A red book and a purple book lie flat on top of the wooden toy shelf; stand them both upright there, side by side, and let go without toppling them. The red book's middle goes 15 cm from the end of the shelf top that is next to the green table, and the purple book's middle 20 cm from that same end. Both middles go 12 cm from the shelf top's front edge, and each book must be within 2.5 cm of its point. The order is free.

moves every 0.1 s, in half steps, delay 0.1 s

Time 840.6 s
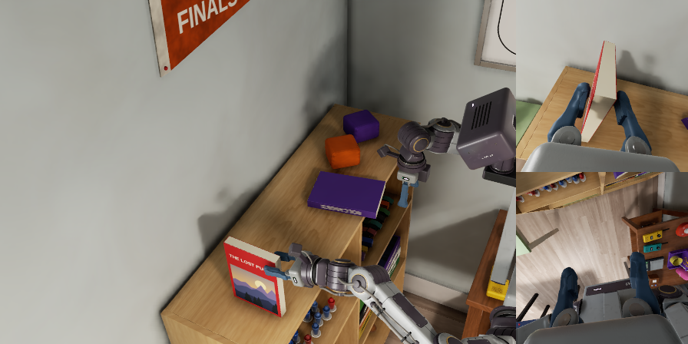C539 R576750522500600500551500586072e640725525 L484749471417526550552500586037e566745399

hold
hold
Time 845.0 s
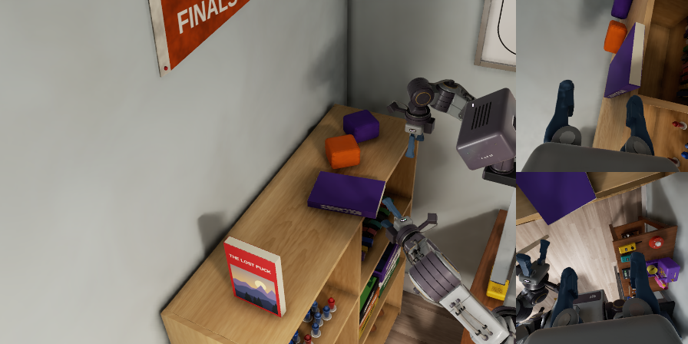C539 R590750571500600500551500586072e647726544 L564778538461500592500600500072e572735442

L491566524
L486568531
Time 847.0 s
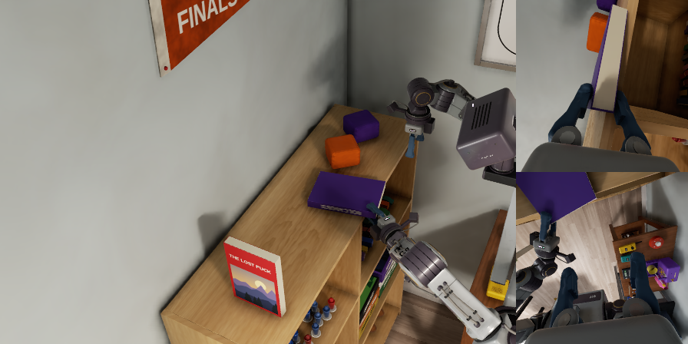C539 R591750571500600500551500586072e647726544 L557793556461500592500600499025e571748461

hold
hold
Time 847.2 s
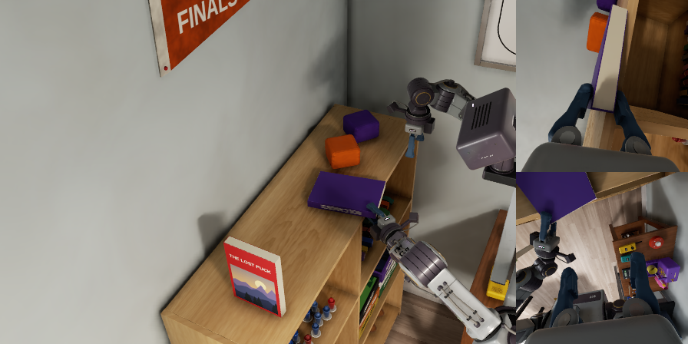C539 R591750571500600500551500586072e647726544 L557793556461500592500600499025e571748461

hold
L499470502500494496500
L499440502497490490500
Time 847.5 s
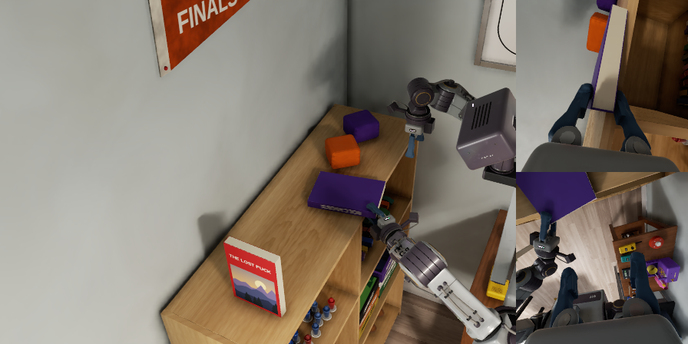C539 R591750571500600500551500586072e647726544 L557793556461501592500600499025e571748461

L497408501497486486500
L498394499498482484500
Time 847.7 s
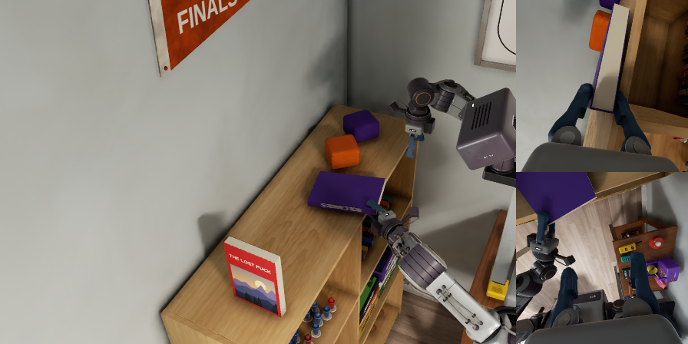C539 R591750571500600500551500586072e647726544 L557788556458504591504600497025e570747459

L497396501497478480500e506480485
L495406502497472475500e516486504
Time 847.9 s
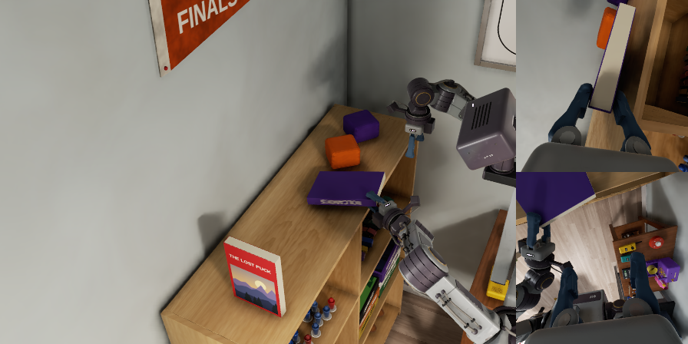C539 R591750571500600500551500586072e647726544 L557780556454508588509599496026e569744455

L488414504500468472500
L483422504503466471500
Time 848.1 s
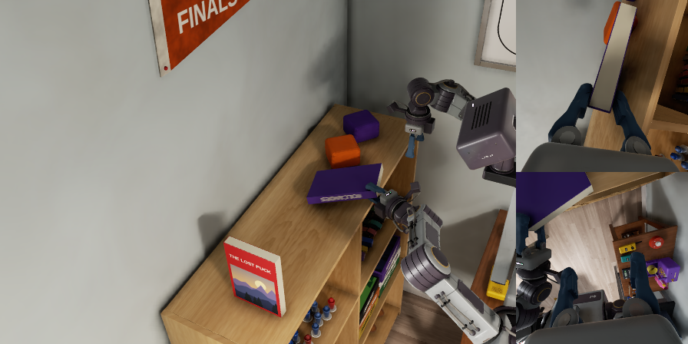C539 R591750571500600500551500586072e647726544 L556772556448515584518598494026e570743455

L475422499505466470500
L463424490507466471500
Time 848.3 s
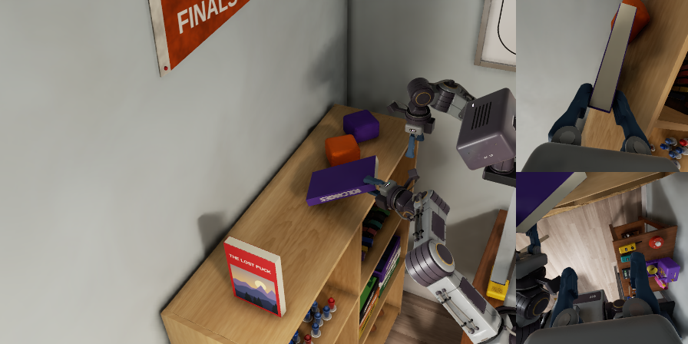C539 R591750571500600500551500586072e647726544 L555766556441521578528596495026e573742457

L451424477511466472500
L440428466513466473500
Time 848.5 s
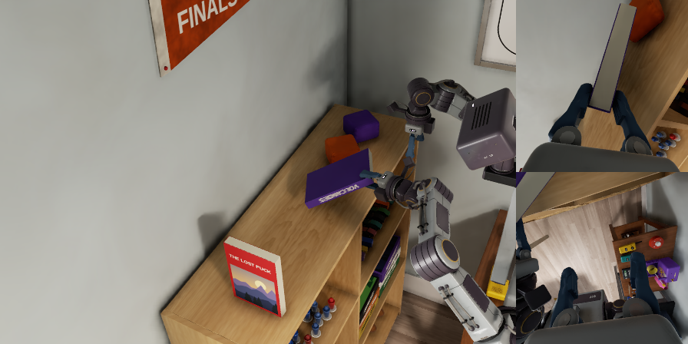C539 R591750571500600500551500586072e647726544 L551760555436527572538593499026e576740459

L429430455517466472500
L419436449519466473500
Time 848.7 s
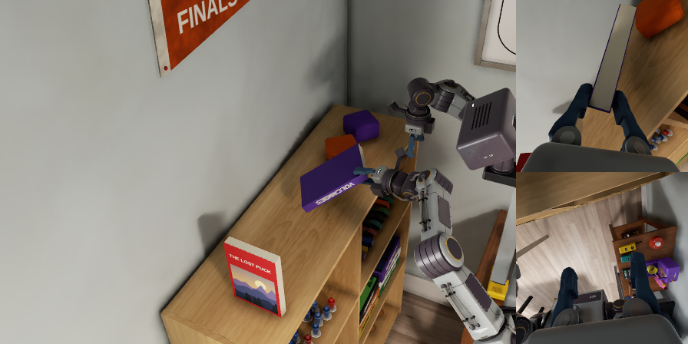C539 R591750571500600500551500586072e647726544 L546754552432531566546589506026e578739459

L410442439520466476500
L404448432522468476500e484500481
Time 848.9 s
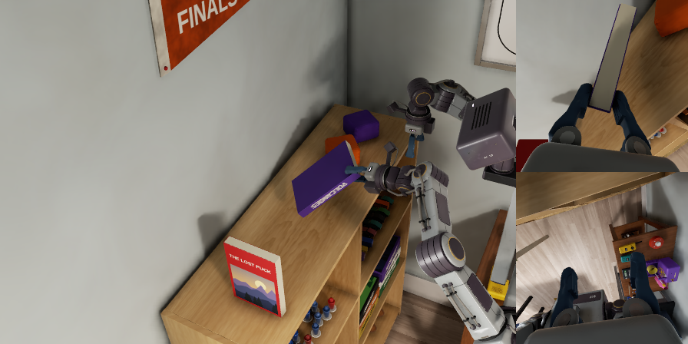C539 R591750571500600500551500586072e647726544 L541751549429533562551585512026e579738459

L400454426526468478500
L397458423530470479500
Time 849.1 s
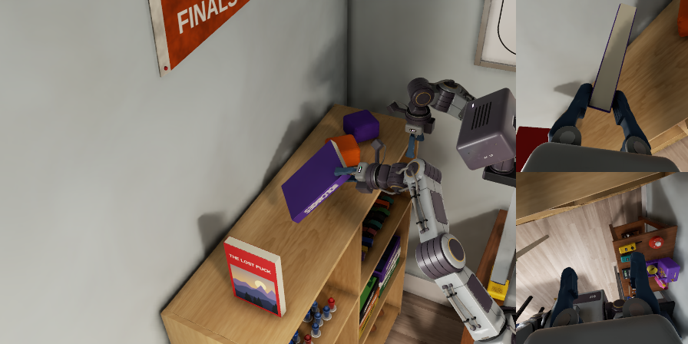C539 R591750571500600500551500586072e647726544 L532745542426537556557578524026e578737458

L398462421531472480500
L397464419533474481500
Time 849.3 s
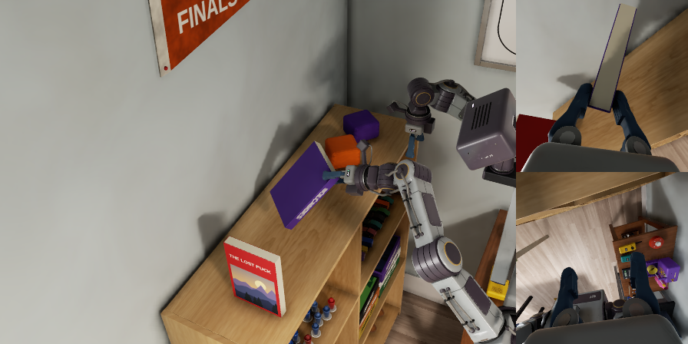C539 R591750571500600500551500586072e647726544 L523742536424538553560572536026e576738455

L395468418534474483500
L397472419538476485500
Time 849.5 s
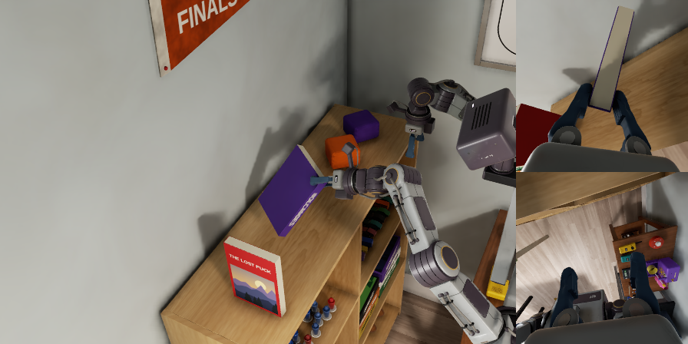C539 R591750571500600500551500586072e647726544 L516740531423538551561566544026e574738453

L398476419539478487500
L402478421541480488500
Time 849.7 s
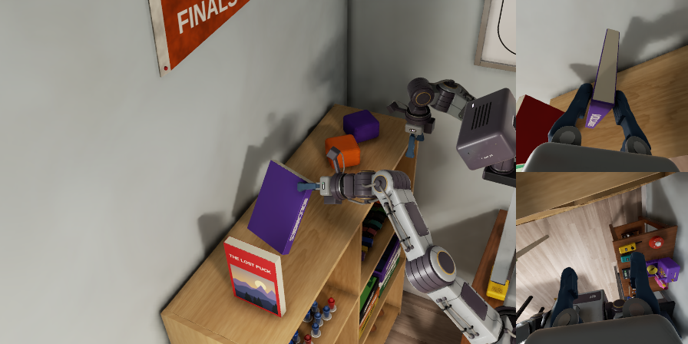C539 R591750571500600500551500586072e647726544 L505737523421537549561555557026e571739450

L407482425542482491500
L414484430542484491500
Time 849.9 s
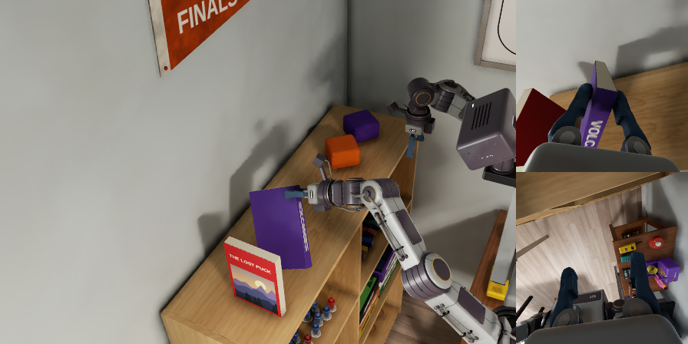C539 R591750571500600500551500586072e647726544 L497736516420535548560545567025e568740446

L420490434543486493500e460530450
L427492439543486493500e463534451
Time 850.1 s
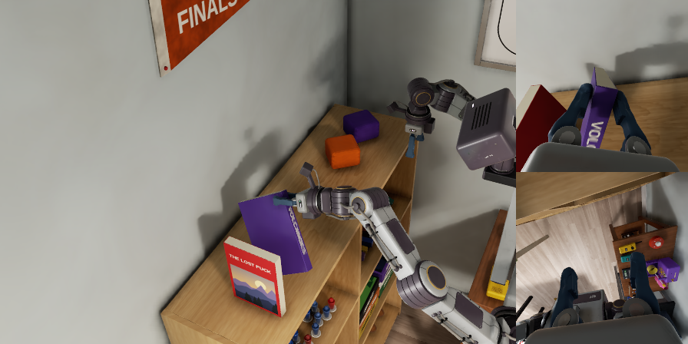C539 R591750571500600500551500586072e647726544 L490735510418531549557534574025e565741442

L436496445545488496500
L440498451544490498500
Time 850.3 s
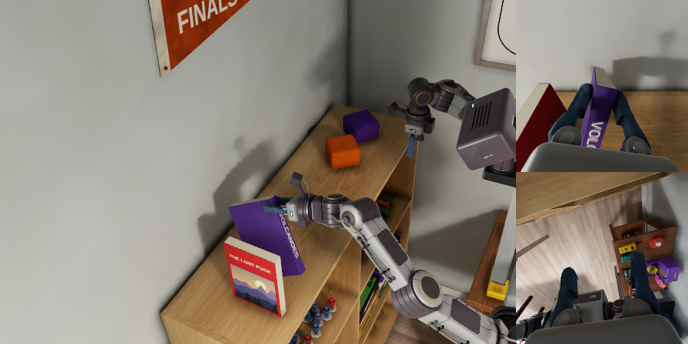C539 R591750571500600500551500586072e647726544 L485735507418528549556526579025e562744438

L442502451541492499500
L445504453534496501500
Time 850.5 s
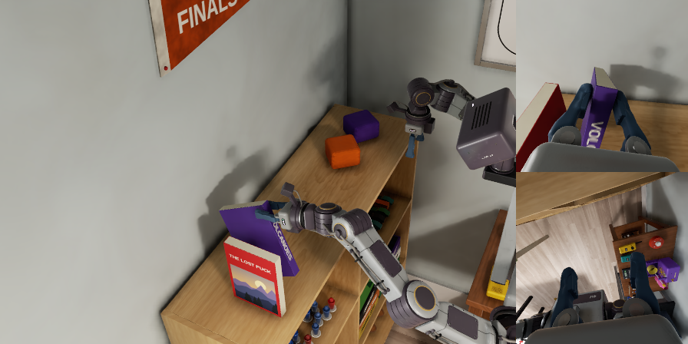C539 R591750571500600500551500586072e647726544 L479734502416521550553511584025e559747434

L460504465522498500500
hold
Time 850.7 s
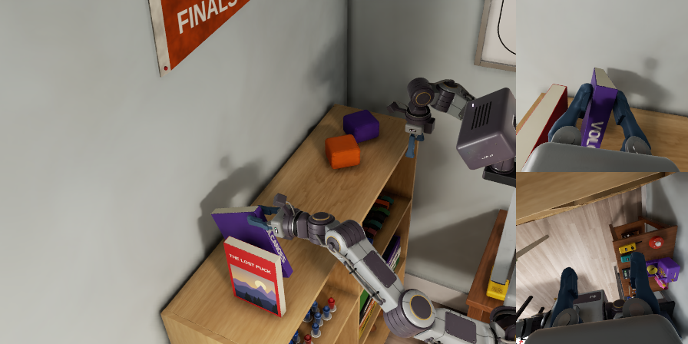C539 R591750571500600500551500586072e647726544 L474735498415516551552503585025e557750430

L494498493
hold
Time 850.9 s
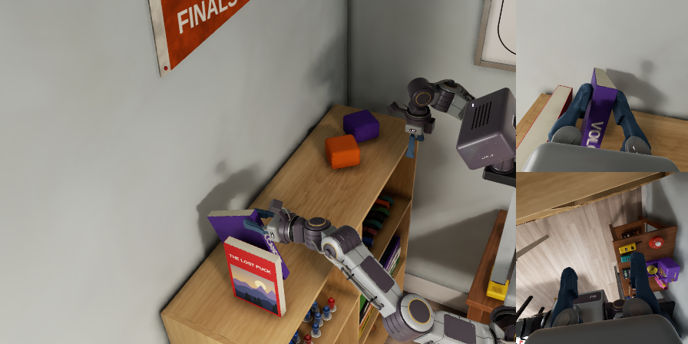C539 R591750571500600500551500586072e647726544 L472735496416515551552501585025e556751429

hold
hold
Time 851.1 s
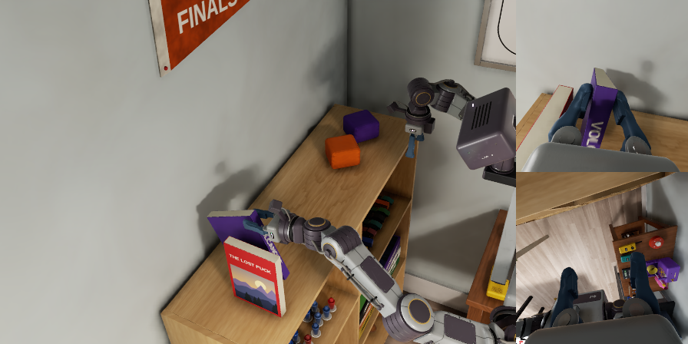C539 R591750571500600500551500586072e647726544 L472735496415515551552501585025e556751429

L502514501501500503500
L505530498
L521536489
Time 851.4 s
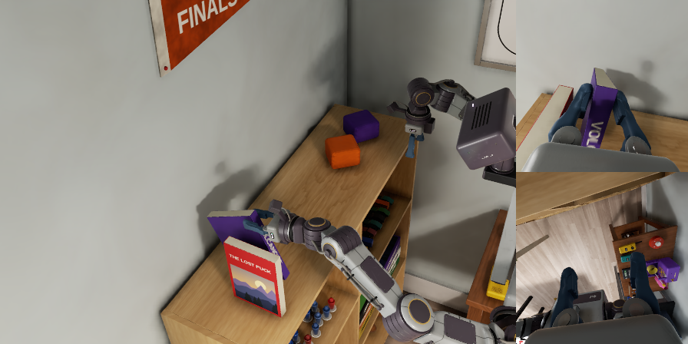C539 R591750571500600500551500586072e647726544 L472736496415515551552501585025e556751428

L539530477
L553522469
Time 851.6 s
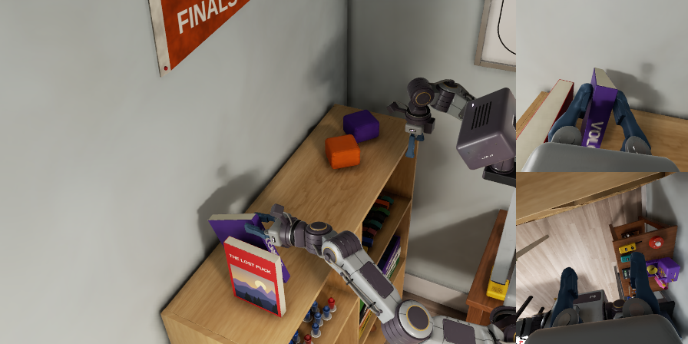C539 R591750571500600500551500586072e647726544 L473739496415514551552501586025e554754425

L559526465
L558528467e502522441
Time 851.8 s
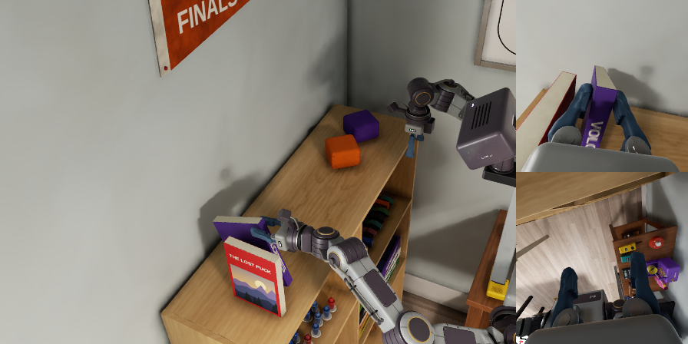C539 R590750571500600500551500586072e647726544 L478740493415513551551501586025e554755418

L555530468e504522446
L550530472499500497500
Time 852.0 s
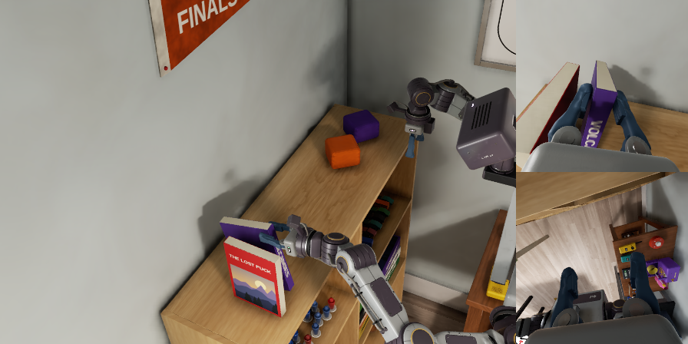C539 R590750571500600500551500586072e647726544 L481742491415513551552500586025e554756413

L543528474
L534524479
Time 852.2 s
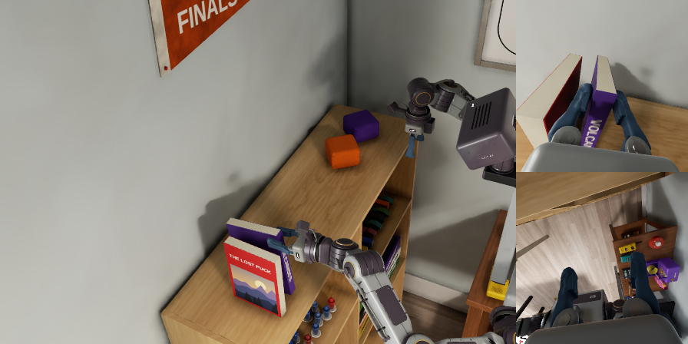C539 R591750571500600500551500586072e647726544 L487745487415513551552500586025e555759408

L526520484
L517512489
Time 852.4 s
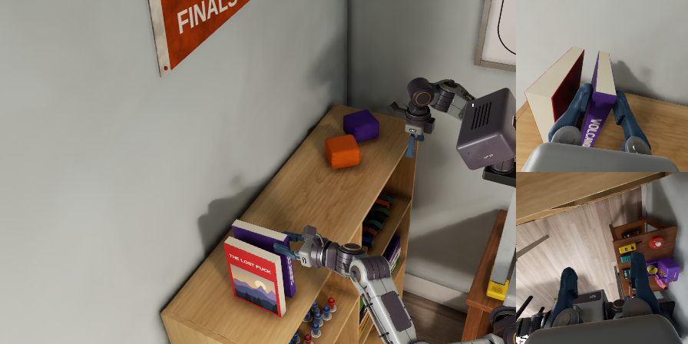C539 R591750571500600500551500586072e647726544 L490747485415513551551500586025e555760405

hold
hold
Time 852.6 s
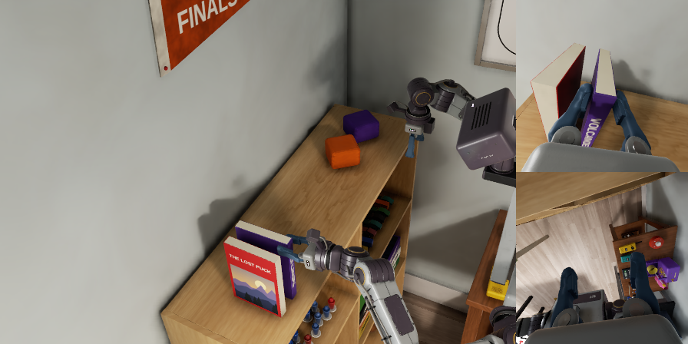C539 R590750571500600500551500586072e647726544 L492748484415513551552500586025e556760403

hold
hold
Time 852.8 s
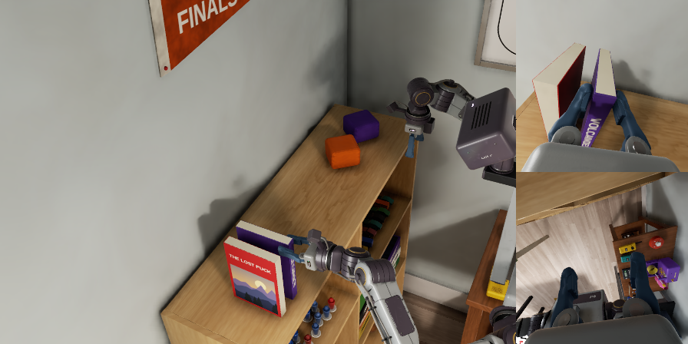C539 R590750571500600500551500586072e647726544 L492748484415513551552500586025e556760403

L500508500497500497517
hold
hold
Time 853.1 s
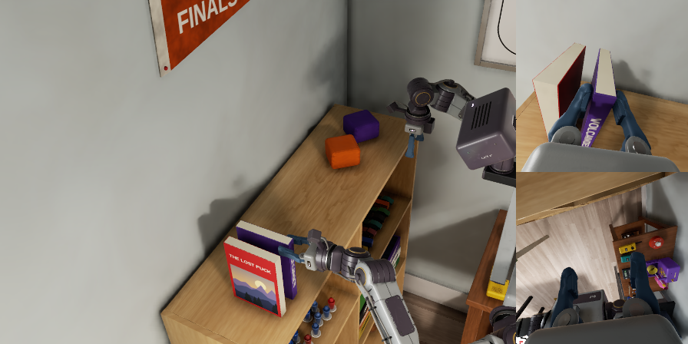C539 R590750571500600500551500586072e647726544 L492748484415513551552500586025e556760403

R500500500
hold
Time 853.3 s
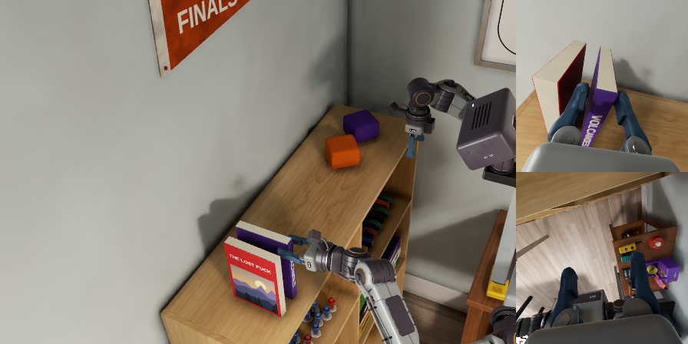C539 R591750571500600500551500586072e647726544 L492749484415514551552500586038e556760403

hold
L509498495
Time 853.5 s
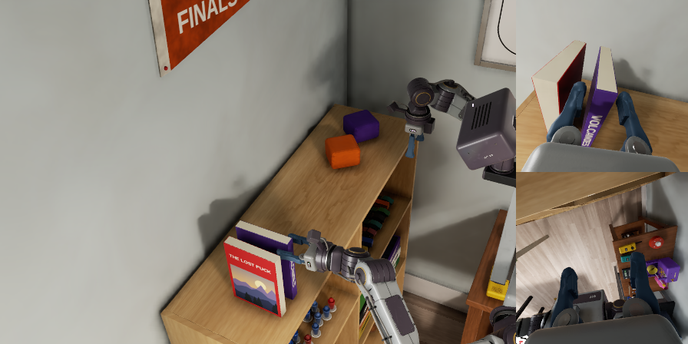C539 R591750571500600500551500586072e647726544 L492749484415514551552501586042e556760403

L525496486
L544494474
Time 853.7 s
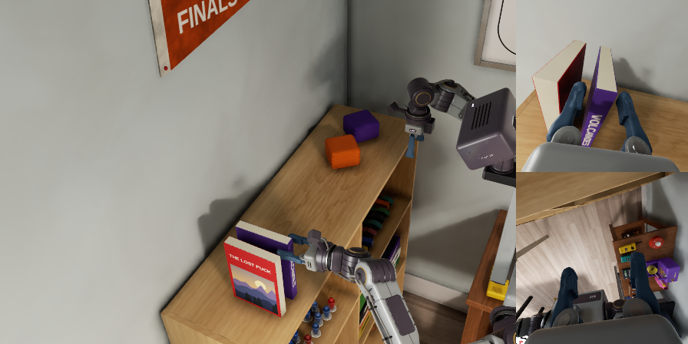C539 R590750571500600500551500586072e647726544 L493749484415514551552501586042e556760403

L561494464
L575492456
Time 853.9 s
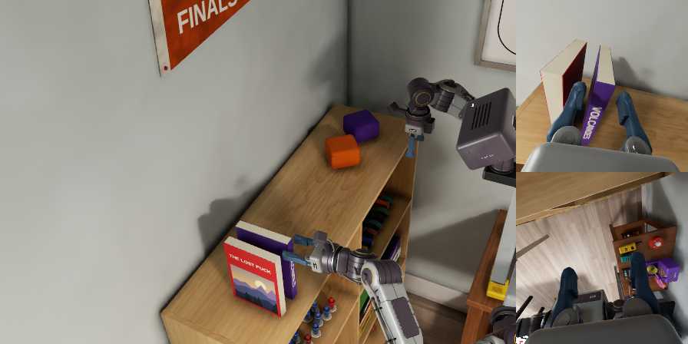C539 R591750571500600500551500586072e647726544 L497748481415514551552501586042e557760401

L584490449
L592486446500500500530
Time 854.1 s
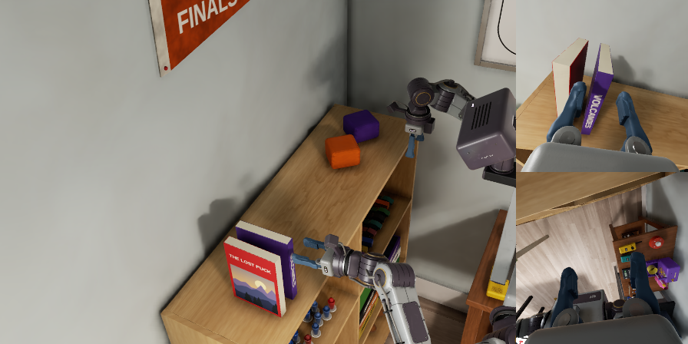C539 R591750571500600500551500586072e647726544 L503748478415514551552501586042e558760398

L595484445
L578488453e533484466
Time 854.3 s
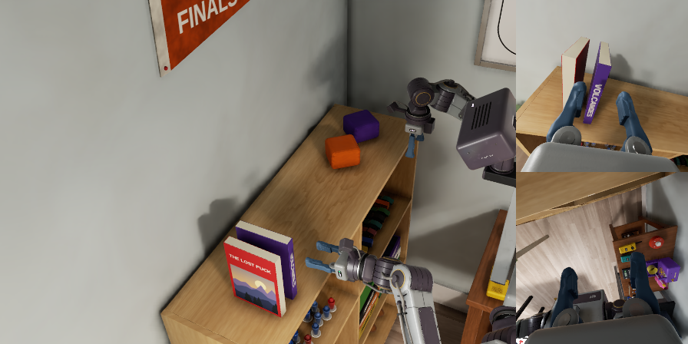C539 R591750571500600500551500586072e647726544 L511746473415514551552501585043e561759394

L548492471
hold
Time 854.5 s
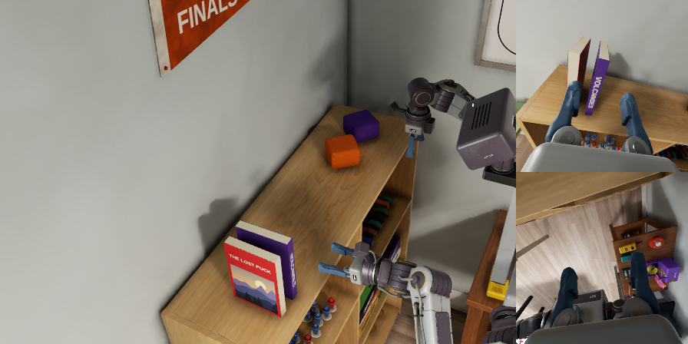C539 R591750571500600500551500586072e647726544 L518745469415513551552501585057e564758390

hold
hold
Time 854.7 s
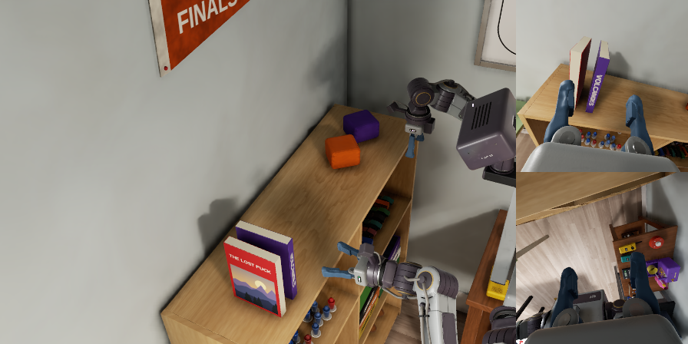C539 R591750571500600500551500586072e647726544 L519745468415514551552501586072e565757389

hold
hold
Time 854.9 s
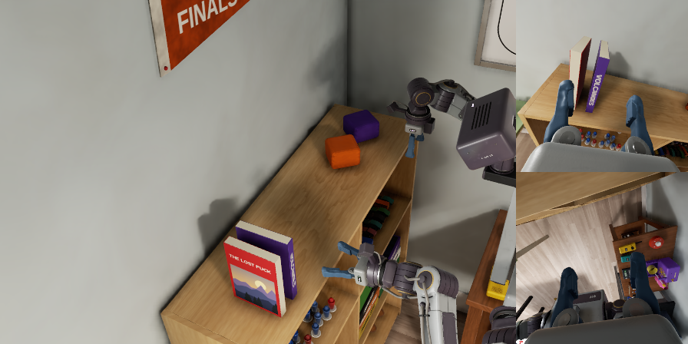C539 R591750571500600500551500586072e647726544 L519745468415514551552501586072e565757389

hold
hold
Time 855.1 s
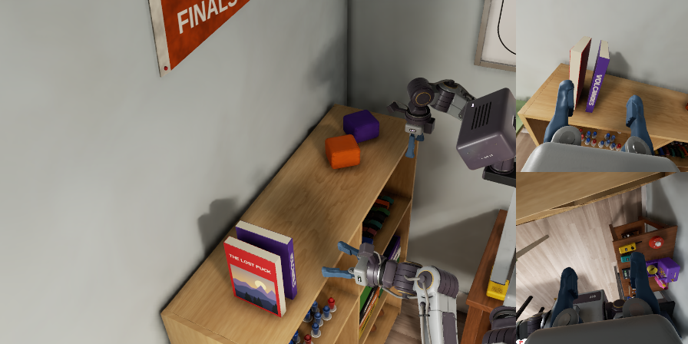C539 R591750571500600500551500586072e647726544 L519745468415514551552501586072e565757389

hold
hold
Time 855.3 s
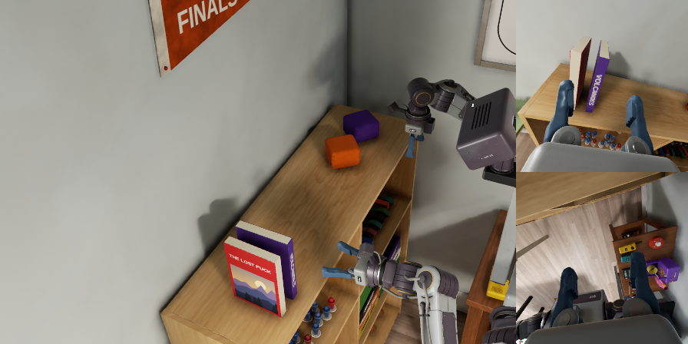C539 R591750571500600500551500586072e647726544 L519745468415514551552501586072e565757389

hold
hold
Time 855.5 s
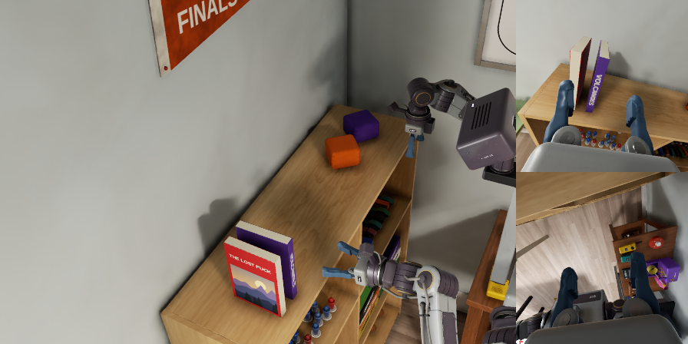C539 R591750571500600500551500586072e647726544 L519745468415514551552501586072e565757389

done
